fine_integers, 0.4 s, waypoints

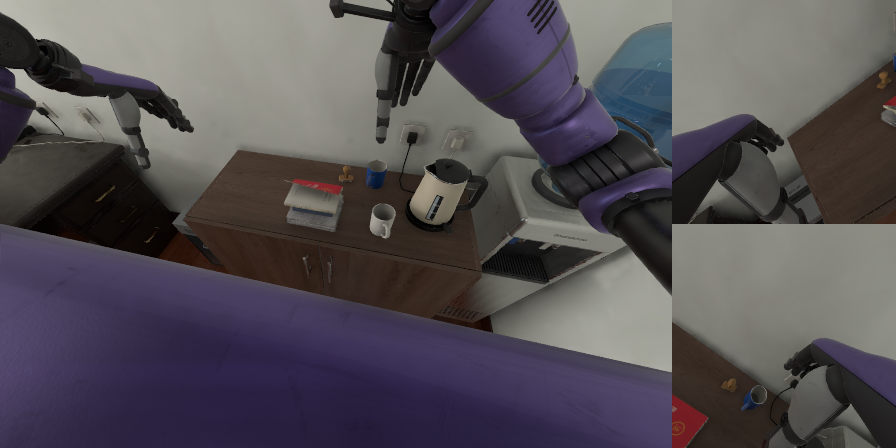R 765 19 359, 0 0 -100, 100 0 0, 168, tips 26 -19 216, 37 182 218, 7 183 219, -22 184 213, -49 181 180. L 620 677 274, 0 1 -100, -100 -1 0, 168, tips 26 18 216, 37 -182 218, 7 -183 219, -22 -184 213, -49 -181 180. Camera 122 17 681, 59 13 -80, 22 -98 0
76542,1912,35930,-22209,-22174,-1,16800,2622,-1852,21619,3685,18238,21830,696,18314,21928,-2191,18384,21280,-4908,18077,18001,62007,67747,27399,-22263,22132,137,16800,2629,1850,21620,3685,-18244,21828,698,-18302,21923,-2190,-18390,21278,-4905,-18082,17998

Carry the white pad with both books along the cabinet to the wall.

76495,1828,36112,-22243,-22197,1,16800,2613,-1849,21619,3689,18233,21832,691,18310,21930,-2195,18379,21282,-4910,18071,18004,61934,67725,27668,-22253,22120,112,16350,7330,-1249,22020,3785,-19344,21428,698,-19402,21823,-2189,-18689,21178,-4905,-18082,17998
